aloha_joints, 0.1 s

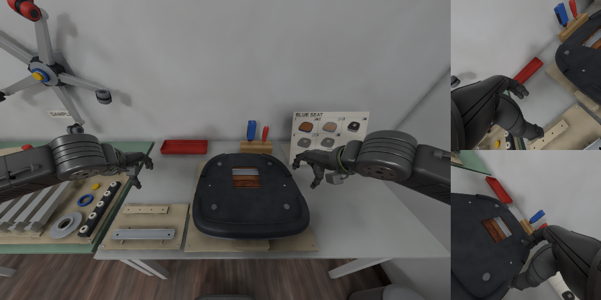R joints 88 82 -80 139 70 -66 43, 419 -237 1082, 3 1 -100, 95 31 3, 62, tips 13 2 105, 20 75 105, 5 78 105, -8 34 56, -18 33 50. L joints 102 78 -98 138 62 -72 63, 430 253 1068, 0 0 -100, -100 4 0, 61, tips 13 -2 105, 20 -75 105, 5 -78 105, -8 -34 56, -18 -33 50. Torso joints 762. Base. Head 0 42. Camera 135 1 1440, 74 0 -67, 0 -100 0
[1.785, 1.365, -1.707, 2.409, 1.088, -1.258, 1.093, 0.76, 0.013, -0.002, 0.105, 0.020, -0.075, 0.105, 0.005, -0.078, 0.105, -0.008, -0.034, 0.056, -0.018, -0.033, 0.050, 1.537, 1.423, -1.397, 2.421, 1.219, -1.149, 0.759, 0.76, 0.013, 0.002, 0.105, 0.020, 0.075, 0.105, 0.005, 0.078, 0.105, -0.008, 0.034, 0.056, -0.018, 0.033, 0.050, 0.762, 0.000, 0.000, 0.000, -0.001, 0.732]

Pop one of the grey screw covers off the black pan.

[1.685, 1.188, -1.742, 2.411, 0.935, -1.233, 1.241, 0.53, 0.013, -0.011, 0.105, 0.020, -0.067, 0.106, 0.005, -0.065, 0.105, -0.008, -0.034, 0.056, -0.017, -0.033, 0.051, 1.446, 1.432, -1.454, 2.430, 1.084, -1.069, 0.797, 0.53, 0.013, 0.011, 0.105, 0.020, 0.067, 0.106, 0.005, 0.066, 0.105, -0.008, 0.034, 0.056, -0.018, 0.033, 0.050, 0.762, 0.000, 0.000, 0.000, -0.001, 0.732]
